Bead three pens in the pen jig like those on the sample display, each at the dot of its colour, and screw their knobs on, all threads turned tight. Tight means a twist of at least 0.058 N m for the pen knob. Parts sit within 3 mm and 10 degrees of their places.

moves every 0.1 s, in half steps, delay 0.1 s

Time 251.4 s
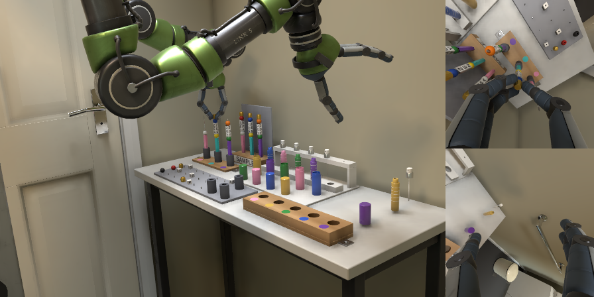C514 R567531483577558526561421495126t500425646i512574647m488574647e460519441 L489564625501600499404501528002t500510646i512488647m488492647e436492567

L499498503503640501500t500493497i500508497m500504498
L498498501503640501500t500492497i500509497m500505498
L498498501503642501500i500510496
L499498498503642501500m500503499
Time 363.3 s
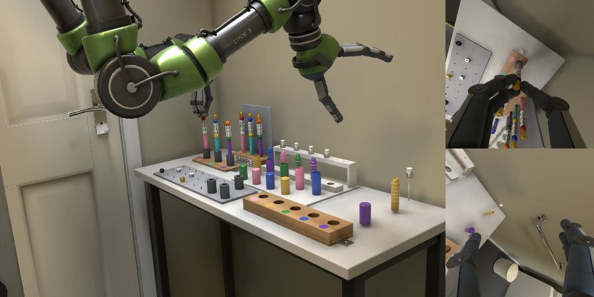C514 R567531483577558526561421495126t500425646i512574647m488574647e460519441 L480563640500600500549500587000t500508645i512488647m488494646e413508560

Lt500495498i500506498m500501500
L496498498500492500500t500497499i500503499
L494498499500474500500t500499500i500501500m500501500
L493498497500446500500t500501500i500499500m500499500
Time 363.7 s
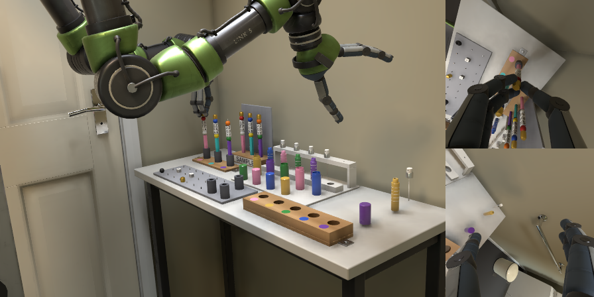C514 R567531483577558526561421495126t500425646i512574647m488574647e460519441 L479563640500600500545500589001t500509645i512487647m488494646e413508560

L493498497500414500500t500503500i500498500m500497500
L496498498500390500500t500504500i500496500m500496500
L497498499500378500500
L497496499500372500500m500497500
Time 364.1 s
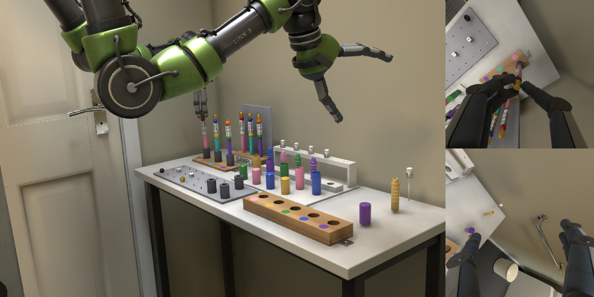C514 R567531483577558526561421495126t500425646i512574647m488574647e460519441 L479564639500600499493501600008t500512645i512484647m488491646e418506561

L497496499503370501500t500502500i500501500m500496500
L496496498501370502500t500502500i500502500
L496498498501370502500t500502500m500497501
L496496498500372500500m500498501
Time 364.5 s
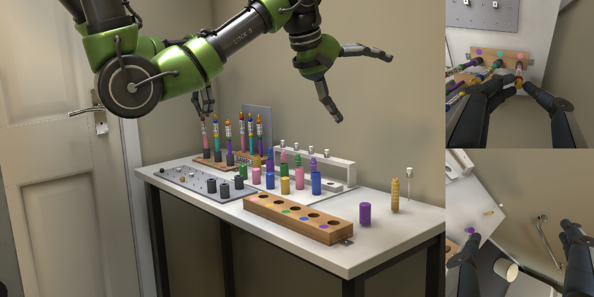C514 R567531483577558526561421495126t500425646i512574647m488574647e460519441 L478563639501600499428501570012t500515645i512485647m488487646e428497568

L495496496500372500500i500501500
L495496496501390502500m500499500
L495496496499428503500
L495496496499464503500
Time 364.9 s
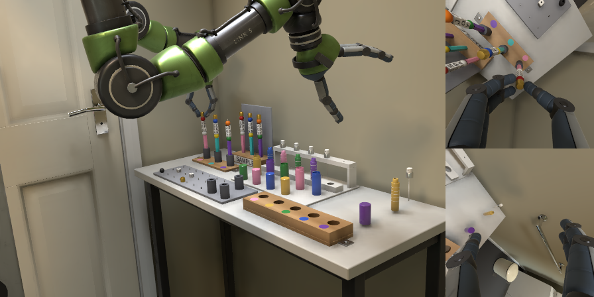C514 R567531483577558526561421495126t500425646i512574647m488574647e460519441 L478563639501600500402501518012t500515645i512485647m488486647e434488576

L496496498
hold
hold
hold
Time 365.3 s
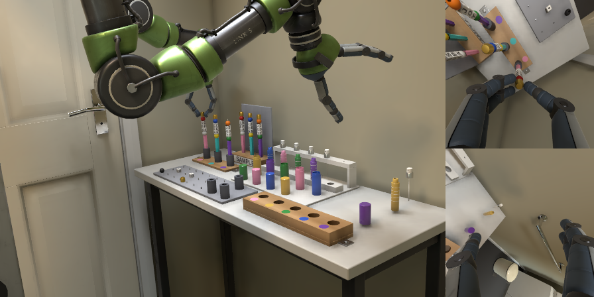C514 R567531483577558526561421495126t500425646i512574647m488574647e460519441 L478563639500600500400500509012t500515645i512485647m488486647e436483579

L497498495500502500500t500497500i500504500m500503500
L497498495499504498500t500496500i500505500m500505500
L497498495499506498500t500496500i500505500
L496498498502512499500t500501500i500501500m500505500
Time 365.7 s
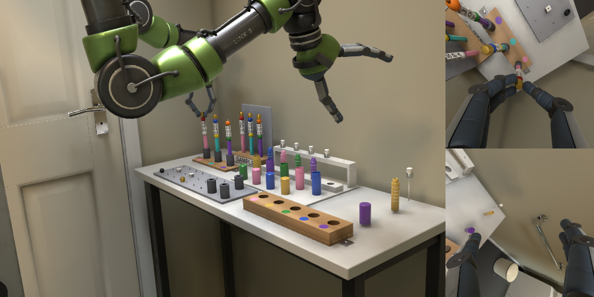C514 R567531483577558526561421495126t500425646i512574647m488574647e460519441 L478563639500600499401500510007t500513646i512488647m488489647e436484578

L497498499502532499500t500501500m500505500
L500498500500560500500m500505500
L501498502500596500500t500497499i500503499m500501499
L502498503500624500500t500494498i500506498m500502498
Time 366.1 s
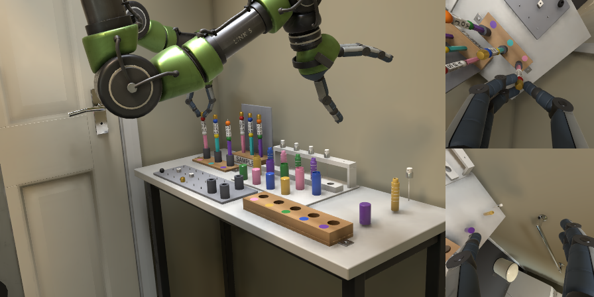C514 R567531483577558526561421495126t500425646i512574647m488574647e460519441 L478563639501600499405501530006t500514646i512488647m488494647e434487576

L501500502502642499500t500491497i500508497m500504498
L500498500502648499500t500492497i500508497m500504498
L499498498503652501500m500504498
L500498500503652501500i500508497
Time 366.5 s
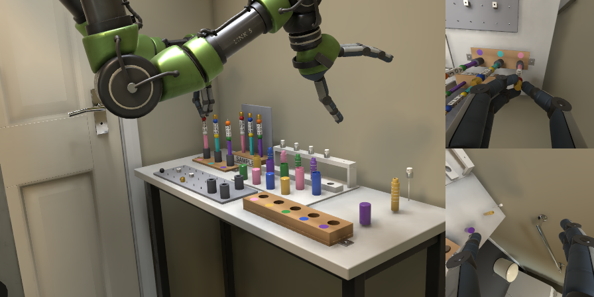C514 R567531483577558526561421495126t500425646i512574647m488574647e460519441 L479564639501600498453502588001t500510645i512490647m488495645e425500566

L500498500503650498500
L501496502503642498500m500502500
L501496502502604496500
L501496502503560498500
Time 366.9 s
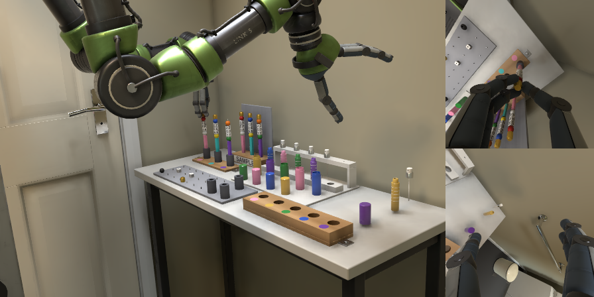C514 R567531483577558526561421495126t500425646i512574647m488574647e460519441 L479563639499600499533501594000t500510645i512490647m488496645e415507560

Lt500495498m500501499
Lt500496499i500506498m500500499
hold
hold
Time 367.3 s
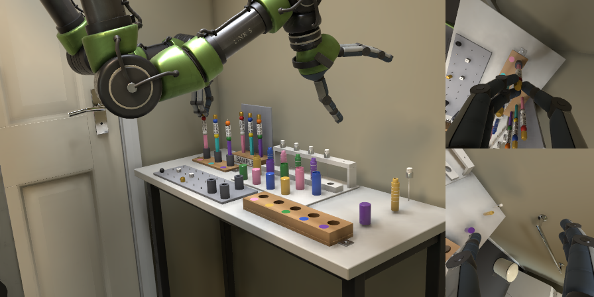C514 R567531483577558526561421495126t500425646i512574647m488574647e460519441 L480563640500600500549500587001t500511645i512490647m488495645e413508560

L496498498499480498500t500498499i500504499
L494498499499458498500t500500499i500501500
L494498499499424498500t500501500i500499500m500499500
L496498501500398500500t500503500i500497500m500497500
L497498499500380500500t500503500i500496499m500496500
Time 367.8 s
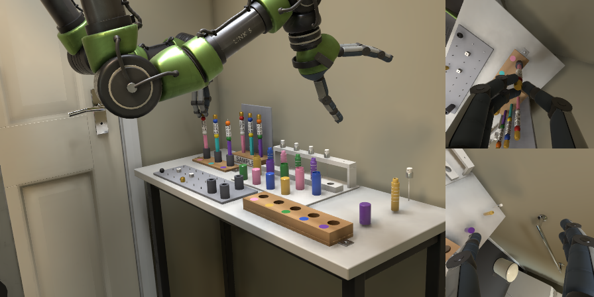C514 R567531483577558526561421495126t500425646i512574647m488574647e460519441 L479563639501600499525501597003t500512645i512489647m488495645e415507560

L497498499501374502500m500497500
L497496499501372502500i500498500
L496496498501370502500m500496501
L496496498501370502500m500495501
